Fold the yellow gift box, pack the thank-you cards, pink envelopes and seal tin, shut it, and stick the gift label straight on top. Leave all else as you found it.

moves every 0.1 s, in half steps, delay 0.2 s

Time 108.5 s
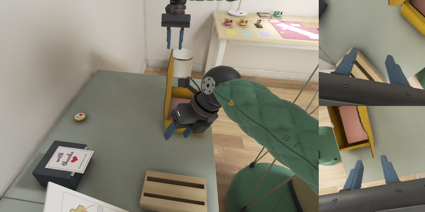C541 R519593442498595469401503515036e625548530 L513616342461591512586531541058e601552229

L393496510511478500500
L393496518513478501500
L393500527513478501504
L399502535511476503500
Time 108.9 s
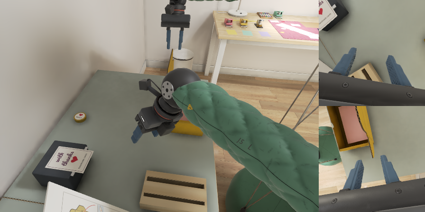C541 R519593442498595469401503515036e624548530 L490616343460590514577526558062e594555236

L404504546511476503500
L409510562513476501500
L415512567513478501505e442518608
L422516574511478500500
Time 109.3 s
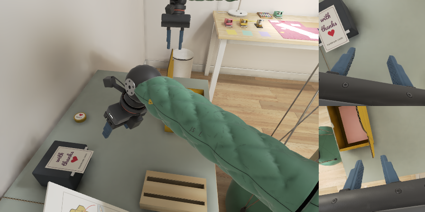C541 R519593442498595469401503515036e625548530 L471618349457589515567521571066e585561252

L422514577511478503500
L427516577511478503500
L425516577513476501504
L423514576511478500500
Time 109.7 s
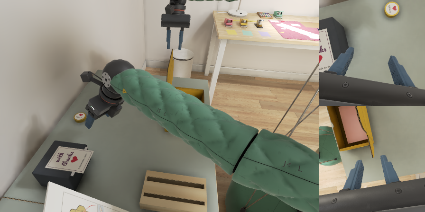C541 R519593442498595469401503515036e625548530 L451622366454587516553513583071e575564273

L426516576511478500500
L423514576511478503500
L429514573511478503503
L439510563510482501500
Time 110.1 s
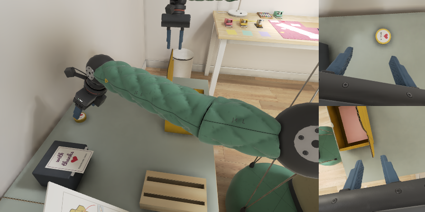C541 R519593442498595469401503515036e625548530 L434626382452586516539505592075e565563298

L455506546507486501500
L479502521
hold
hold
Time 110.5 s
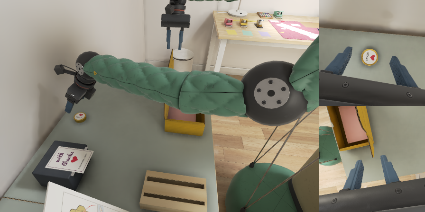C541 R519593442498595469401503515036e625548530 L422629393450585515528499596078e557557319

L503494497
hold
hold
hold
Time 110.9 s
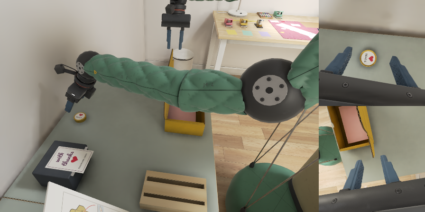C541 R519593442498595469401503515036e625548530 L422629394449585515528500596078e557557320

L503496500
hold
hold
hold
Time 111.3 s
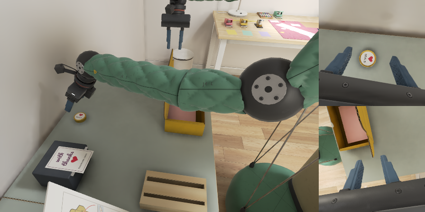C541 R519593442498595469401503515036e625548530 L422629394449585515528500596078e557556321

L504520496
L504544496
L507564496500498500500
L504564499
L506558497
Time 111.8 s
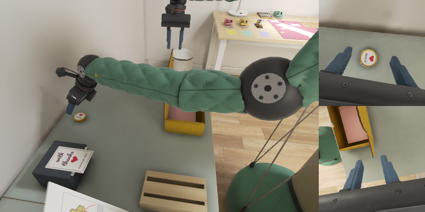C541 R519593442498595469401503515036e625548530 L422634394449585515528500596078e557557323

L504540496
L506520494
L504502496
hold
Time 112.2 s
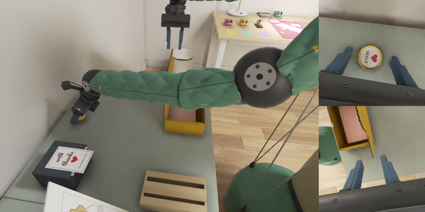C541 R519593442498595469401503515036e625548530 L422647394449585514527500596078e556555330

L504494499501500501460
L504494499501500501460
L503496497500500500460
L503494497500500500460
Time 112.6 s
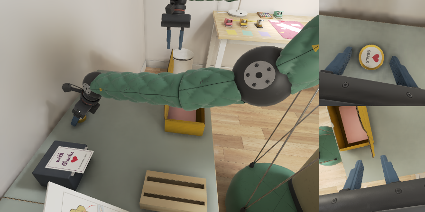C541 R519593442498595469401503515036e625548530 L422647394449585515527500596078e557555330

L504494499500500500460
L506496497500500500490
L503494497500500500490
L503494497500500500490
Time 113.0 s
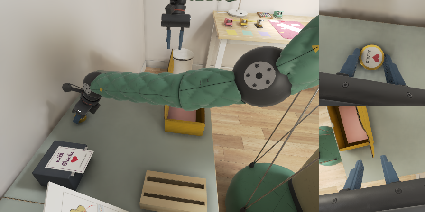C541 R519593442498595469401503515036e625548530 L422647394449585515527500596047e557555330

hold
hold
L504492499
L503474497
L503454497e487486496
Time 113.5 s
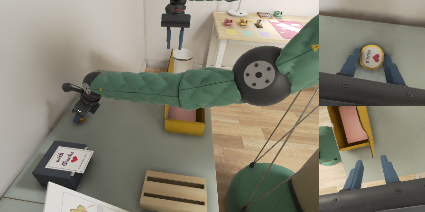C541 R519593442498595469401503515036e625548530 L422647394449585514527500596047e556555330

L503436497e487488485
L504428496
L503434497
L501450499
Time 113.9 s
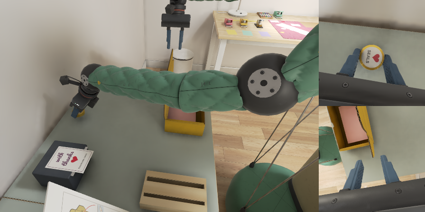C541 R519593442498595469401503515036e625548530 L422638394449585514527500596047e557556325

L501472499
hold
hold
hold
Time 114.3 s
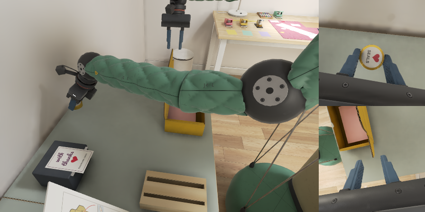C541 R519593442498595469401503515036e625548530 L422630393449585514527500596047e557557320

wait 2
L503494497
hold
L503496497
hold
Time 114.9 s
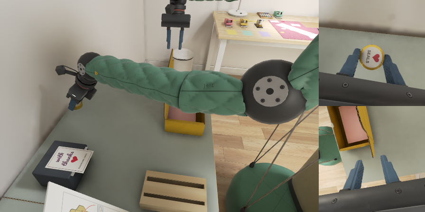C541 R519593442498595469401503515036e625548530 L422630393449585514527500596047e557557320

hold
L503470497
L506444494
L517436483
L534448471
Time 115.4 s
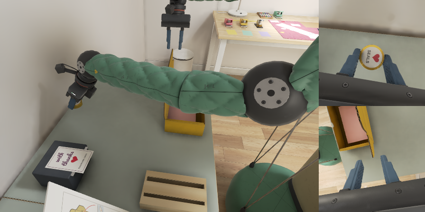C541 R519593442498595469401503515036e625548530 L422627393449585514527500596047e557557319

L555470450500498500500
L571488436e540532425
L580498424500498500500e548532416
L580500424
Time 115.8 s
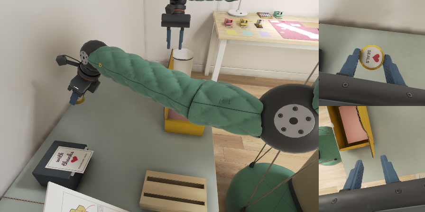C541 R519593442498595469401503515036e625548530 L431618386449585514526500597047e562561307

L581500425501498499500
L584502425
L583500424500496500500
L583500424
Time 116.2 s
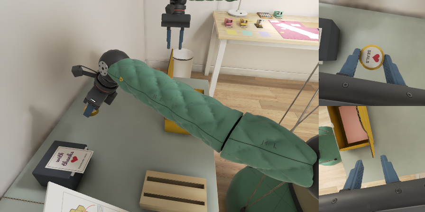C541 R519593442498595469401503515036e625548530 L447618371449585514525500597047e574569287

L585500427500498500500e558508423
L590500431500498500500e560504424
L594500438
L597500447501498499500
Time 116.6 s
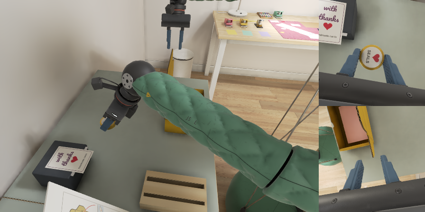C541 R519593442498595469401503515036e625548530 L465618356448585512523500597047e589572270

L601500456501496499500
L606500466
L607500473
L609500480500498500500e563500458
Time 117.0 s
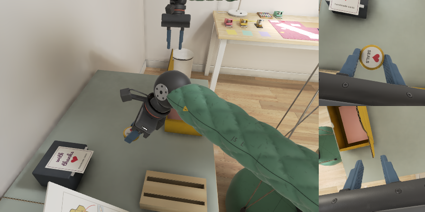C541 R519593442498595469401503515036e625548530 L485618346448585512521499598047e604573255

L607500493500496500500e559502468
L606502509
L595504537500498500500
L583504564499496499500
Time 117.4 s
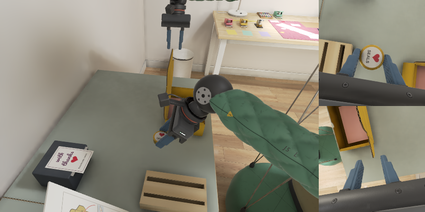C541 R519593442498595469401503515036e625548530 L507618343448585511519499598047e620573244

L560504587
L539504600
L524506604500498500500e486540589
L523506609e481538594
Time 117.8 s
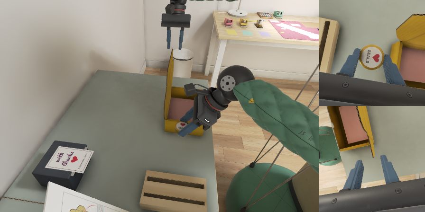C541 R519593442498595469401503515036e624548529 L522619357448585509517500598047e628579251

L520504603501498501500e484534594
L522506606e486532598
L520506603500498500500e486528595
L518514596e487522594
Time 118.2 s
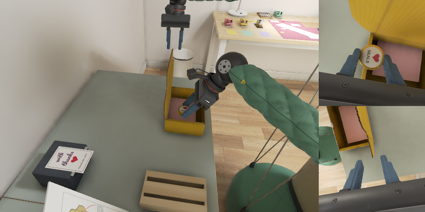C541 R519593442498595469401503515036e624548529 L526621379448585509516500599047e627587269

L515538576e495518574
L513562555e502512555
L506572528501500501500e505508532
L504566513e503504523
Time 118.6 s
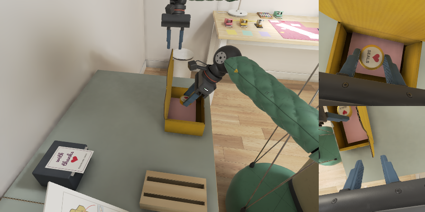C541 R519593442498595469401503515036e624548529 L529627398448585508515500599047e626592286

L504552501e502504513
L503534500500500500521e499502510
L501516499e494500509
hold
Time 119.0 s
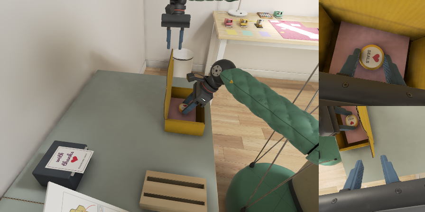C541 R519593442498595469401503515036e624548529 L530641401448585508515500599047e628593290

hold
hold
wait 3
L501498499
L500498500
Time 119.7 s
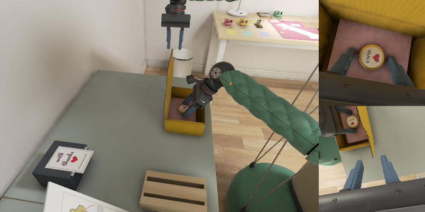C541 R519593442498595469401503515036e624548529 L530642401448585508515500599068e628593291

hold
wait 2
L517474494
L532448493
L547424490
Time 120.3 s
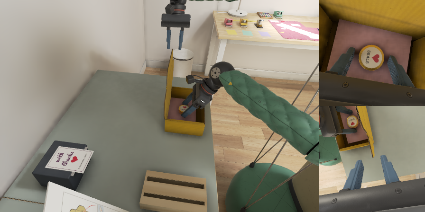C541 R519593442498595469401503515036e624548529 L530642401448585508515500599068e628593291

L548414485501504501497e505496474
L534424474501514501500
L512446464500524500500
L495460456501532499496
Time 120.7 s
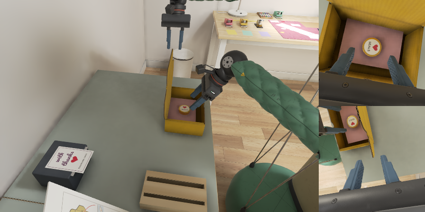C541 R519593442498595469401503515036e624548529 L538628400447585509516500599068e631593287

L487468453503536500492
L482470449503538500500
L484470451503540500496
L487472451503540500500
